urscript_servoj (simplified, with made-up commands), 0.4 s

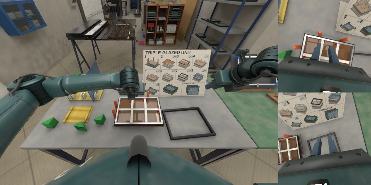R joints 86 81 -79 127 -109 74 48, 449 -328 250, 53 1 -85, 1 -100 -1, 22. L joints 77 22 -86 108 -130 90 84, 484 32 160, 48 0 -87, 0 -100 0, 26. Torso joints 469. Base. Head 0 45. Camera 111 0 550, 71 0 -71, 0 -100 0
right: servoj([1.4966, 1.4113, -1.3715, 2.2169, -1.9030, 1.2889, 0.8398])
right: rq_move(203)
left: servoj([1.3446, 0.3909, -1.4936, 1.8876, -2.2760, 1.5760, 1.4660])
left: rq_move(195)
set_torso([0.469])
set_base([0.000, 0.000, 0.0000])
set_head([-0.0015, 0.7843])

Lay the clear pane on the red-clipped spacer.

right: servoj([1.4974, 1.4110, -1.3707, 2.2169, -1.9023, 1.2908, 0.8399])
left: servoj([1.4031, 0.6823, -1.4476, 1.9972, -2.2458, 1.4784, 1.3073])
left: rq_move(194)
set_base([0.000, 0.000, -0.0001])
